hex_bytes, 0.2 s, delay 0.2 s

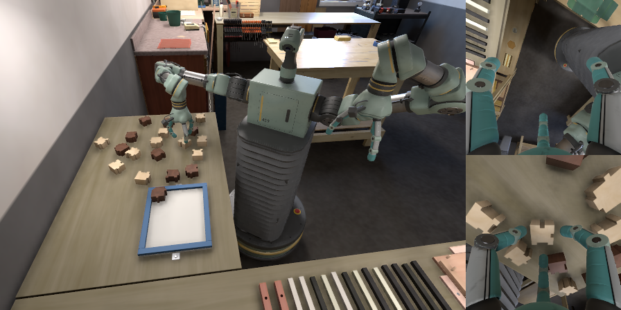R -209 647 899, 0 100 0, -42 0 91, 62, tips 0 -39 147, 34 20 147, -34 20 147. L 381 412 577, 0 100 0, -89 0 45, 142, tips 0 82 147, 71 -41 147, -71 -41 147. Base. Camera 703, 2 64 76, 100 -3 0

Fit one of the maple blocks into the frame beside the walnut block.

8008008008008008008FF800800800800800800800800800800800800800800800000800800800800800800800800800800800800
